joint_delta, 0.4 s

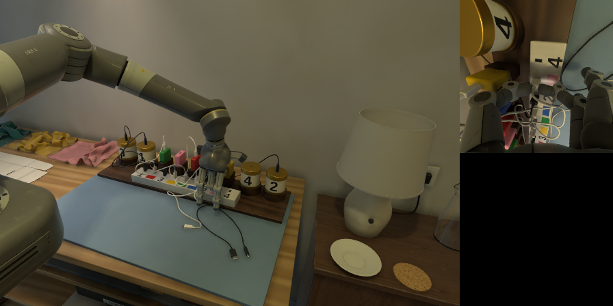R joints -28 82 -61 88 -69 -65 -45, 711 -103 82, 23 2 -97, -97 -1 -23, 9, tips 0 -20 159, 30 94 177, 0 13 159, -30 94 176. Torso joints 970. Base. Camera -74 -423 627, 84 30 -45, 35 -93 4

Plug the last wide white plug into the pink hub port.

R498495499501489496509511t500496499i500528482m500509501r500528483 B500500499
